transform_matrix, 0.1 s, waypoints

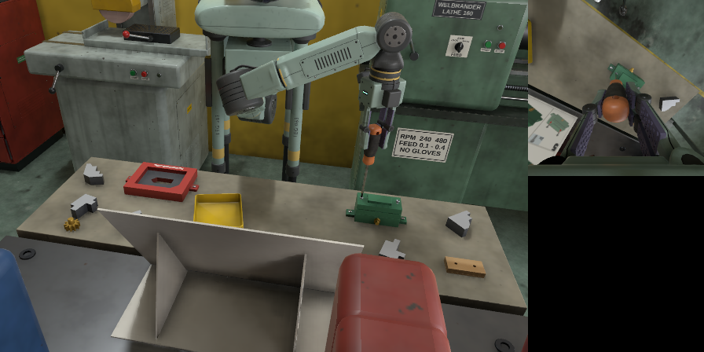R 612 272 1125, 0 0 -100, -38 92 0, 31. Base. Camera 1521 4 1594, -84 2 -54, 0 100 3
matrix: -0.924 -0.382 0.001 0.612 -0.382 0.924 0.002 0.272 -0.002 0.001 -1.000 1.125; gripper: 0.031
base: 0.000 0.000 0.000

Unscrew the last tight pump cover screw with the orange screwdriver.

matrix: -0.983 -0.182 0.001 0.612 -0.182 0.983 0.001 0.272 -0.002 0.001 -1.000 1.129; gripper: 0.022
